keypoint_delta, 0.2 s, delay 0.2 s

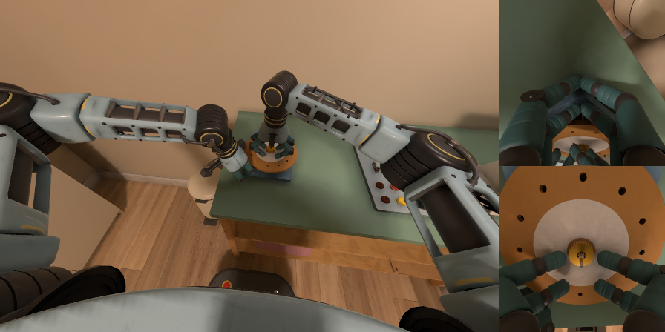R 70 420 367, 0 100 0, 98 0 -18, 28, tips 19 -22 109, 19 22 109, -19 21 109, -19 -22 109. L -26 435 311, 23 96 18, -61 0 79, 0, tips 18 5 130, 19 -8 131, -19 -7 129, -19 6 129. Base. Camera 460, 0 80 60, 100 0 0

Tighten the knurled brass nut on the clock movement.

R517501505511499459487500542t500500500i500500500m500500500r500501499 L500504500499500499499500499t500498499i500503498m500503499r500498500 B500500500
